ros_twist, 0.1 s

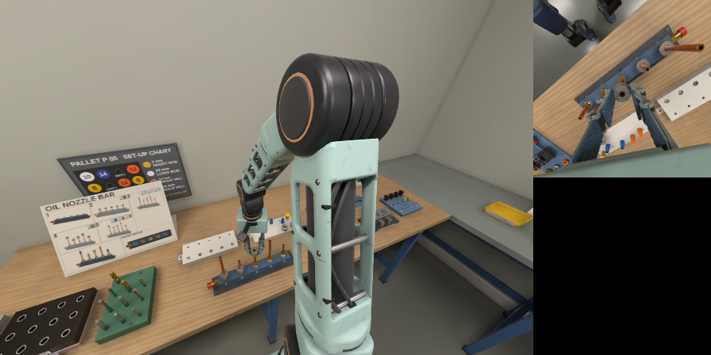R 393 -6 155, 0 0 -100, 38 92 0, 31. Base. Camera 2 102 739, 77 -31 -55, -37 -93 0

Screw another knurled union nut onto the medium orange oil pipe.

twist: {linear: {x: 0.000, y: 0.001, z: -0.072}, angular: {x: 0.00, y: 0.01, z: 0.31}}
gripper: {position: 0.000}
cmd_vel: {linear: {x: 0.000, y: 0.000}, angular: {z: 0.00}}
